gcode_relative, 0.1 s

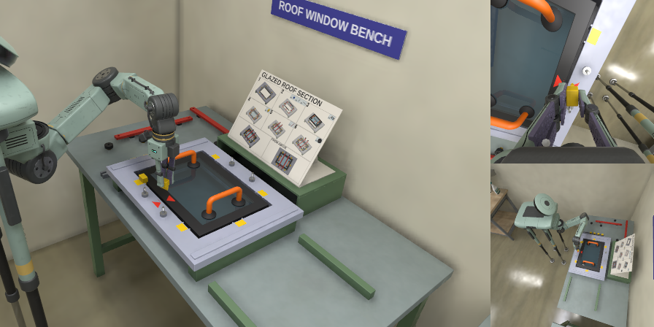R 502 -285 193, -1 1 -100, -97 -25 0, 19. Base. Camera -147 -1172 953, 64 55 -53, 69 -72 8

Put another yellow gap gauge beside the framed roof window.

G91 G1 X-1.2 Y-22.3 Z-3.0 A0.1 B0.0 C-3.9 S11.1
